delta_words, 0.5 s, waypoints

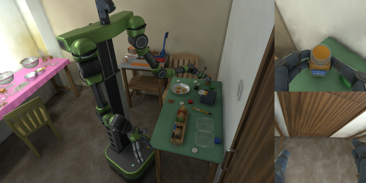R -49 850 551, 44 72 -54, -36 -41 -84, 126, tips 0 -75 146, 12 74 147, -12 74 147. L 596 1024 1449, 75 60 27, 34 0 -94, 37, tips 0 26 144, 12 -27 146, -12 -28 146. Base. Camera 1091, -7 61 79, 99 11 0

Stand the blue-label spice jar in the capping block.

R right 0 tipaway 0i500500500m500500500 L left 11 up 95 near 23 cw 5 close 15t500476490i500522493m500523493
